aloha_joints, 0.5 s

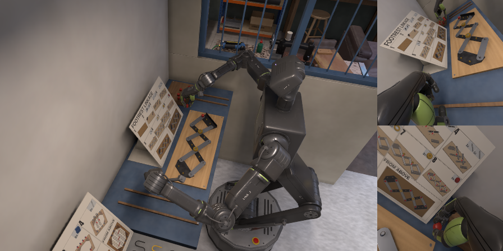R joints 87 64 -95 118 52 -64 64, 491 -261 888, 0 0 -100, 100 -2 0, 9, tips 15 34 124, 24 56 126, 7 60 126, -10 42 56, -22 42 51. L joints 43 47 -11 85 -97 100 129, 489 339 920, 0 0 -100, -38 93 0, 18, tips 17 -24 106, 17 -70 108, 6 -43 74, -10 -40 66, -21 -39 60. Torso joints 367. Base. Camera 270 936 1950, 12 -69 -71, -98 -21 4
[0.752, 0.812, -0.200, 1.478, -1.692, 1.754, 2.252, 0.18, 0.017, -0.024, 0.106, 0.017, -0.070, 0.108, 0.006, -0.043, 0.074, -0.010, -0.040, 0.066, -0.021, -0.039, 0.060, 1.523, 1.124, -1.656, 2.053, 0.914, -1.122, 1.114, 0.10, 0.015, 0.034, 0.124, 0.024, 0.056, 0.126, 0.007, 0.060, 0.126, -0.010, 0.042, 0.056, -0.022, 0.042, 0.051, 0.367, 0.000, 0.000, 0.000]

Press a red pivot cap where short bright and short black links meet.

[0.750, 0.812, -0.200, 1.478, -1.693, 1.752, 2.251, 0.19, 0.016, -0.023, 0.106, 0.017, -0.071, 0.108, 0.006, -0.043, 0.074, -0.010, -0.040, 0.065, -0.021, -0.039, 0.060, 1.461, 1.030, -1.671, 2.213, 0.838, -1.091, 1.100, 0.00, 0.016, 0.044, 0.121, 0.023, 0.051, 0.124, 0.006, 0.054, 0.123, -0.010, 0.043, 0.056, -0.021, 0.042, 0.051, 0.367, 0.000, 0.000, 0.000]
